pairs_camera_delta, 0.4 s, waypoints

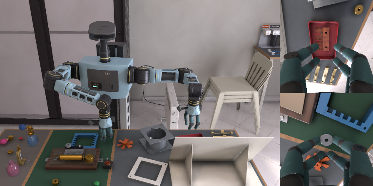R -188 246 1466, 0 90 44, -37 -41 83, 23, tips 19 -19 131, 19 20 131, -19 10 129, -19 -11 129. L 286 178 1464, 0 89 45, -19 -44 88, 31, tips 19 23 131, 19 -24 131, -19 -23 131, -19 23 131. Base. Camera 1733, 0 -89 -45

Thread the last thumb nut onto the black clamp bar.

R: position x=-43 y=-36 z=-47 rotation rx=+0.1 ry=-42.6 rz=-21.3 grip=-14 thumb thumb_x=+0 thumb_y=+5 thumb_z=-1 index index_x=+0 index_y=-8 index_z=-2 middle middle_x=+0 middle_y=+0 middle_z=+0 ring ring_x=+0 ring_y=+0 ring_z=-1 | L: position x=+0 y=+0 z=+0 grip=+1 thumb thumb_x=+0 thumb_y=+0 thumb_z=+0 index index_x=+0 index_y=+0 index_z=+0 middle middle_x=+0 middle_y=+0 middle_z=+0 ring ring_x=+0 ring_y=-1 ring_z=+0 | base forward=+0 left=+0 turn_left=+0.0
